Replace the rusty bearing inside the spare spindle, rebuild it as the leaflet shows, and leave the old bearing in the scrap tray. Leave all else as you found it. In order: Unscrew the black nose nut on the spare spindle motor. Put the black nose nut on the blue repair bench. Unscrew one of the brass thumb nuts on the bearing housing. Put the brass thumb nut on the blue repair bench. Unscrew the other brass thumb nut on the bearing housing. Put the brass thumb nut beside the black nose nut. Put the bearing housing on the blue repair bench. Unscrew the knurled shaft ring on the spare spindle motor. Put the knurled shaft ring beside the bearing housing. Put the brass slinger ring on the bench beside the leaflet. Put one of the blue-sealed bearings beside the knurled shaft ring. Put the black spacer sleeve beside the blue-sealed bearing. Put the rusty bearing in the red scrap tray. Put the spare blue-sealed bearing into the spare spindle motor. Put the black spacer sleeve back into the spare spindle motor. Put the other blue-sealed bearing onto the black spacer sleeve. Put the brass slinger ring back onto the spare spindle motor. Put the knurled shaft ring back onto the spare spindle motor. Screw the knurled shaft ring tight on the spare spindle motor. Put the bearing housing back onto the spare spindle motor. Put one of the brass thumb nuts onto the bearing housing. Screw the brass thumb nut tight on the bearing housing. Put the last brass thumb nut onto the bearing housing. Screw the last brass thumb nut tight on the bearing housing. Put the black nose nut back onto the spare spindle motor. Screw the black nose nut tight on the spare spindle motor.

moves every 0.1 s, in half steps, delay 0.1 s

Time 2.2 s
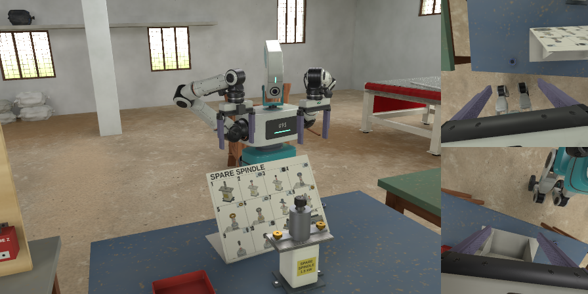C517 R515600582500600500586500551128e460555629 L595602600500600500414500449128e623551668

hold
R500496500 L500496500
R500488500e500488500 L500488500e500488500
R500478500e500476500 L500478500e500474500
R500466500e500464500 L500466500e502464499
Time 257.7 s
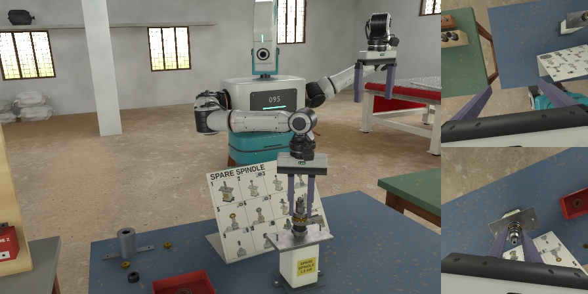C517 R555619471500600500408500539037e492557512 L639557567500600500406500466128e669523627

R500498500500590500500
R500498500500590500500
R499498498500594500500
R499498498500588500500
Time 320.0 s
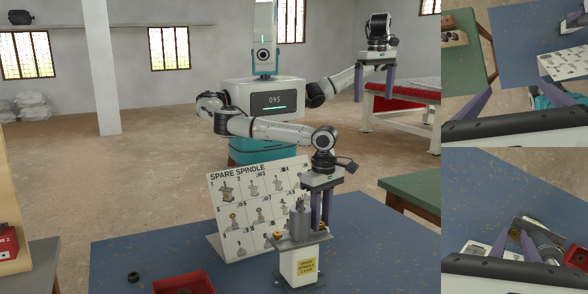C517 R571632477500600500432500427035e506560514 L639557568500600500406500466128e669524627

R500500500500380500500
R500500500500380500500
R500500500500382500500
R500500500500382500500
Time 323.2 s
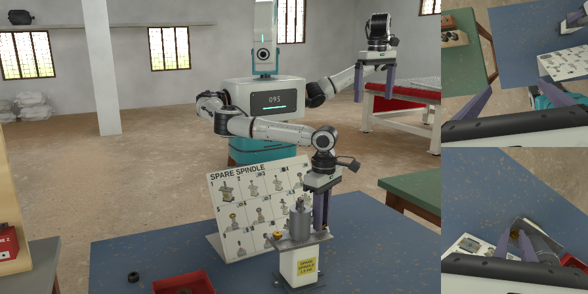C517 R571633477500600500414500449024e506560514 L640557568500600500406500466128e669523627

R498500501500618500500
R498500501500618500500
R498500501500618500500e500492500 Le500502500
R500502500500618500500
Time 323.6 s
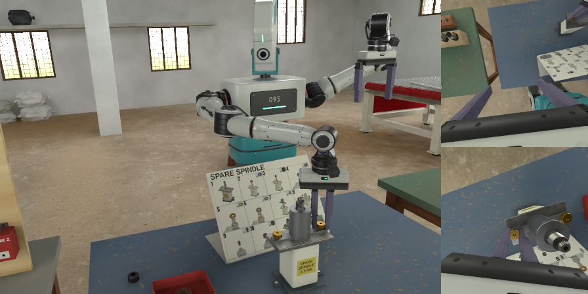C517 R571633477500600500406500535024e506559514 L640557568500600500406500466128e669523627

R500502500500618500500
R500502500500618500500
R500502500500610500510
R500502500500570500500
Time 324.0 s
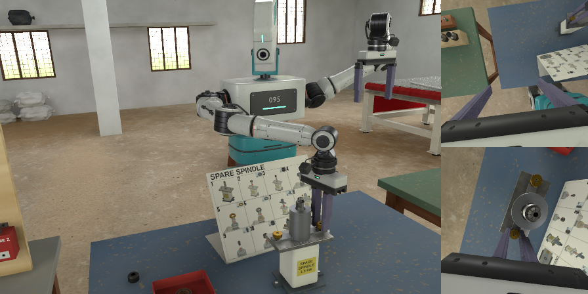C517 R571633477500600500466500594024e506559514 L639557568500600500406500466128e669523627

hold
hold
R501500502500492500500
R501498502500450500500
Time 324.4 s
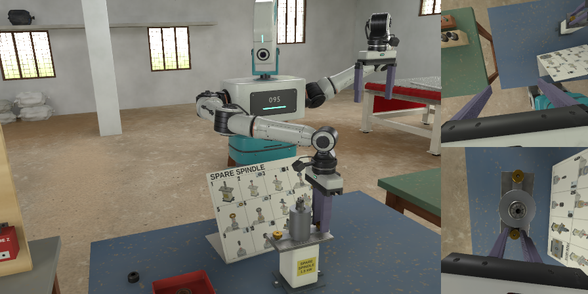C517 R571633477500600500474500597034e506559514 L639557568500600500406500466128e669524627

R500498500500406500500
R500500500500386500500
R500500500500382500500
R500500500500380500500
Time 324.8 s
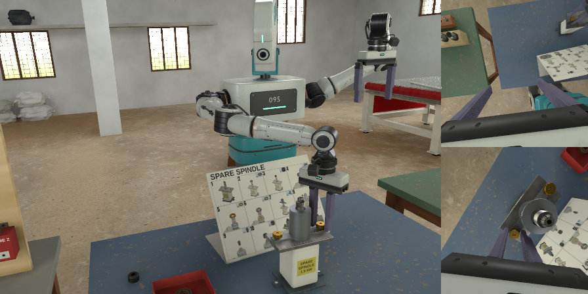C517 R571633477500600500413500550034e506559514 L639557568500600500406500466128e669523627

R500500500500382500500
R500500500500382500500
R500500500500382500500
R500502500500382500500
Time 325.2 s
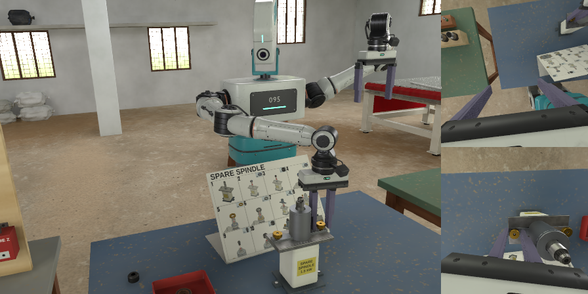C517 R571633477500600500407500463034e506560514 L639557568500600500406500466128e669523627

R500502500500382500500
R500500500500382500500
R500498500500380500500
R500500500500380500500
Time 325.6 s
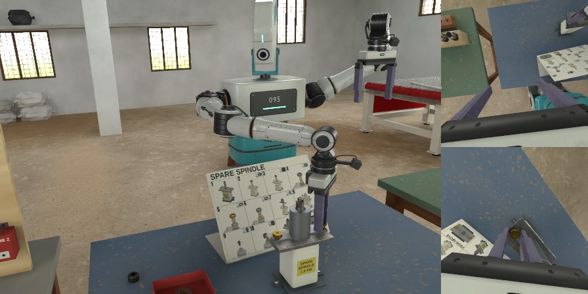C517 R571633477500600500471500404034e506560514 L639557568500600500406500466128e669523627

R500500500500382500500
R500500500501382502500
R500500500501382502500
R500500500500382500500
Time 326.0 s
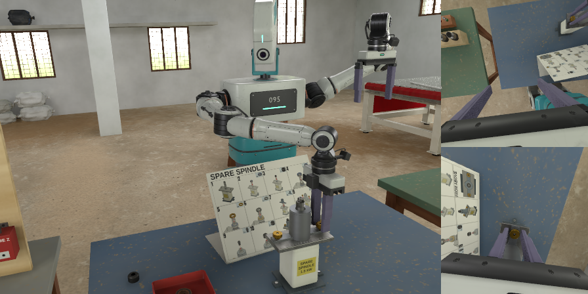C517 R571633477500600500556500417034e506561514 L639557568500600500406500466128e669523627

R500500500500382500500
R500500500500382500500
R500500500500382500500
R500500500501382502500
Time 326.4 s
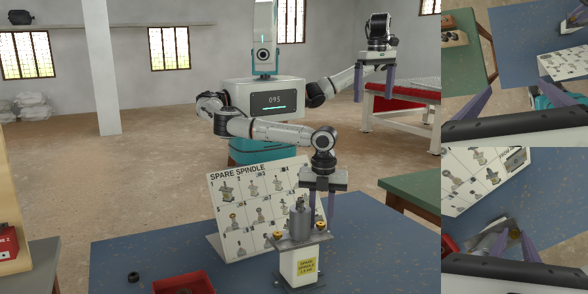C517 R571633477500600500600500492034e505561514 L639557568500600500406500466128e669523627

R500500500501390502500
R500500500500430500500
hold
hold
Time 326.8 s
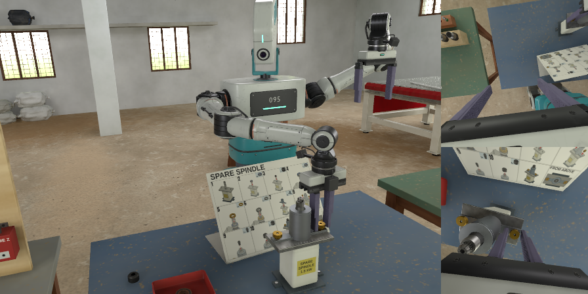C517 R571633477500600500590500544034e506561514 L639557568500600500406500466128e669523627

hold
R500500500500500500466
hold
hold
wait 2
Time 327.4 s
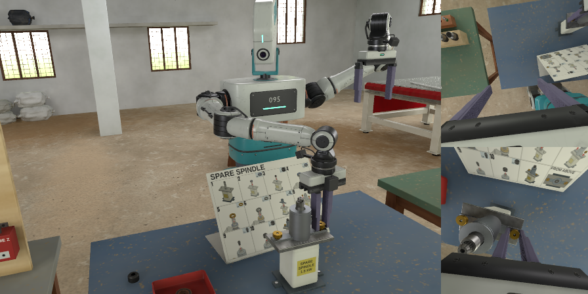C517 R571633477500600500590500544025e506561514 L639557568500600500406500466128e669523627

hold
R500500500500508500500
R500498500500548500500
R502498499500592500500
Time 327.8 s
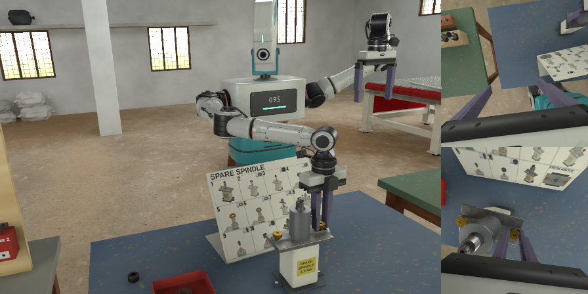C517 R571633477500600500595500530025e506561514 L639557568500600500406500466128e669523627

R502498499500612500500
R499498498500616500500
R499498498500616500500
R499498498500616500500
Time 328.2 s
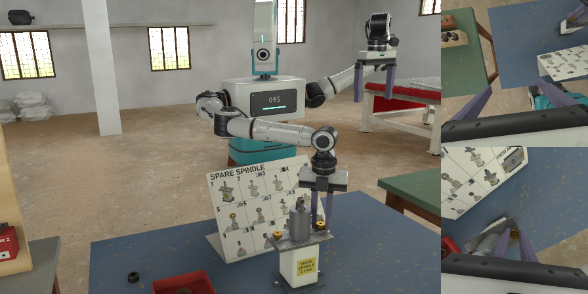C517 R571633477500600500585500447025e506561514 L640557568500600500406500466128e669523627

R499498498500616500500
R500498500500616500500e502490499
R500498500500614500500
R500498500500614500500
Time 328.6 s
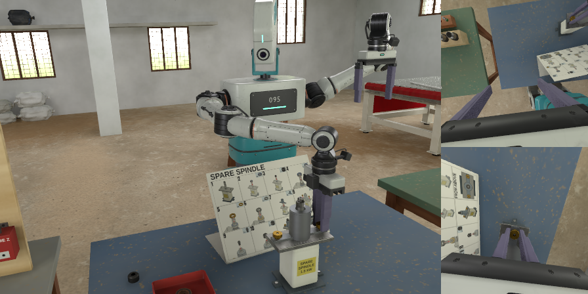C517 R571633477500600500514500401025e506560514 L639557568500600500406500466128e669523627

R500498500500616500500
R500498500500616500500
R500498500500616500500
R500498500500616500500
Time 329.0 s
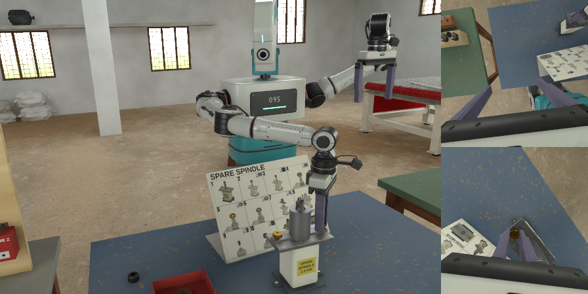C517 R571633477500600500433500426025e506560514 L639557568500600500406500466128e669523627

R500498500500616500500
R500498500500614500500
R500498500500614500500
R500498500500614500500
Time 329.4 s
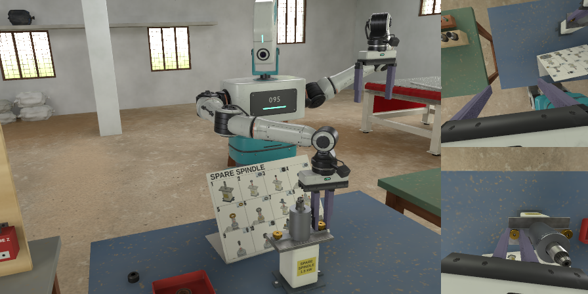C517 R571633477500600500400500503025e506560514 L639557568500600500406500466128e669523627

R500498500500604500500
R500498500500594500500
R500498500500590500500
R500498500500588500500
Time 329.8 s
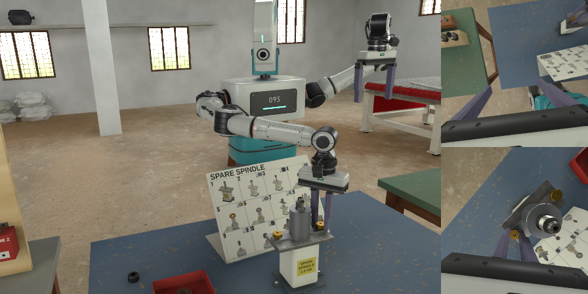C517 R571633477500600500428500570025e506559514 L639557568500600500406500466128e669523627

R502498499500588500500
R502498499500584500500
R502498499498554501500
hold
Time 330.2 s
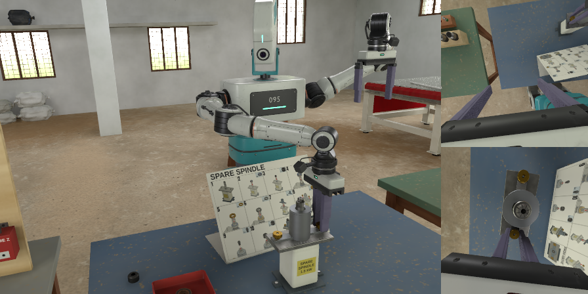C517 R571633477500600500474500597025e506559514 L639557568500600500406500466128e669523627

R500498500500506500500
hold
R500498500500504500510
hold
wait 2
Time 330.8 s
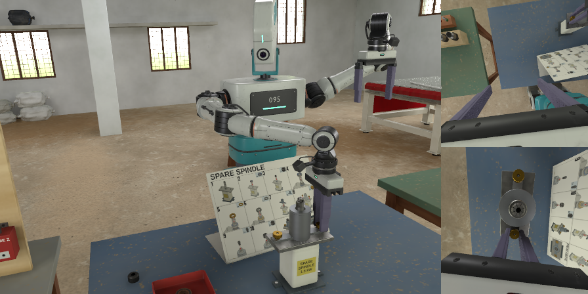C517 R571633477500600500476500597024e507559514 L639557568500600500406500466128e669523627

hold
hold
R500498500
R500486500
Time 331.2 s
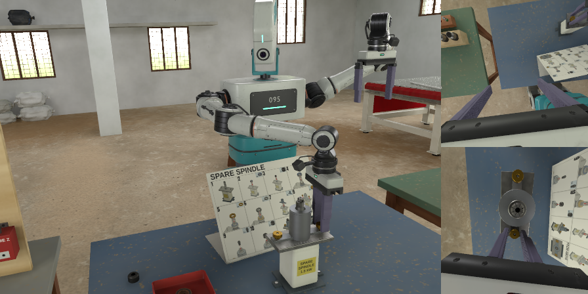C517 R571633477500600500477500597034e507559514 L639557568500600500406500466128e669523627

R500466500500498500513
R498440501500486500500
R494420500500474500500
R485400501500466500500
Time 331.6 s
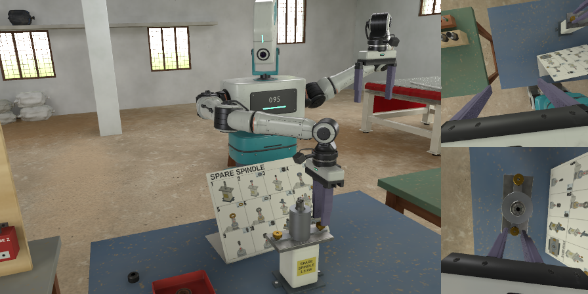C517 R571623477500600500470500595047e506553514 L639557568500600500406500466128e669523627

R473390501500460500500
R456392500500456500500
R437402501503456501500
R415420500503458501500
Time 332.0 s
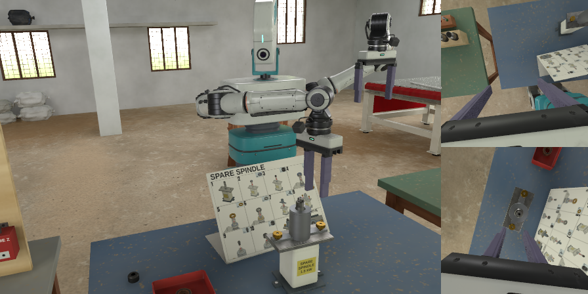C517 R563600477500600499442501582047e497542515 L640557568500600500406500466128e669523627

R398442499500458500500
R386468499500456500500
R379488499503456501500
R379506499503456501500
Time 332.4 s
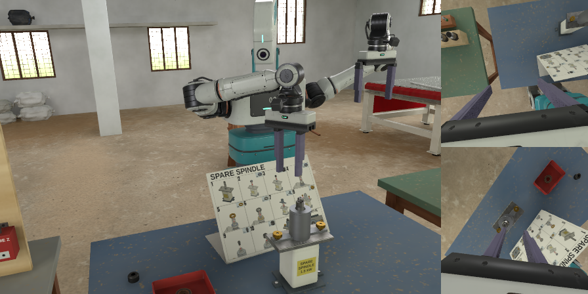C517 R541589477501600499419501558047e475540516 L639557568500600500406500466128e669524627

R381520499501456502500e398514522
R382532501501458502500
R386538499501458502500
R387546499501456502500
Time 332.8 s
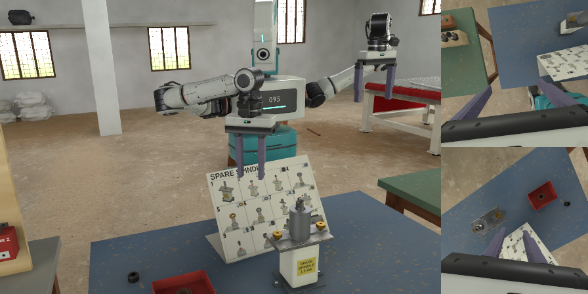C517 R514594477500600499404501529047e453545522 L639557568500600500406500466128e669523627

R389550498503456501500
R390554500503456501500
R394558500500456500500
R396562500500456500500
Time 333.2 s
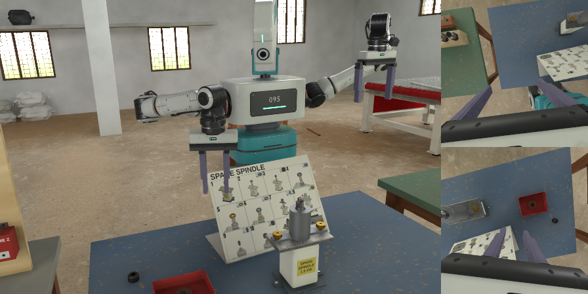C517 R490605477500600500400500496047e437552531 L639557568500600500406500466128e669523627

R396566500500456500500
R398568499501456502500
R402570498499456503500
R404574499498456501500
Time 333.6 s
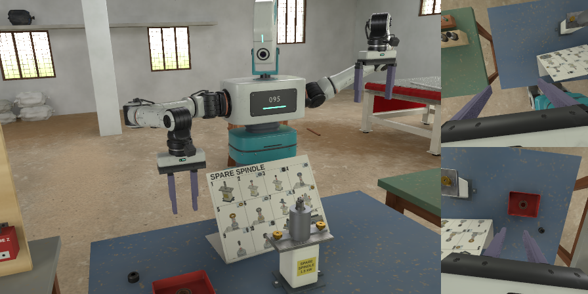C517 R468620476500600500407500463047e427558541 L639557568500600500406500466128e669523627

R405576501500456500500
R409580500500456500500
R413584498500456500500
R417586499498456501500
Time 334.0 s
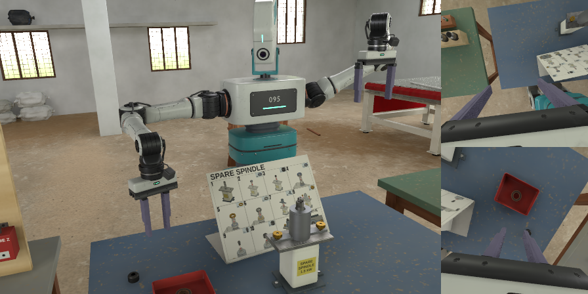C517 R447637476501600500424501435047e423561547 L639557568500600500406500466128e669523627

R423588499498458501500
R441582499498462501500
R458574500498468501500
R474556498498478501500
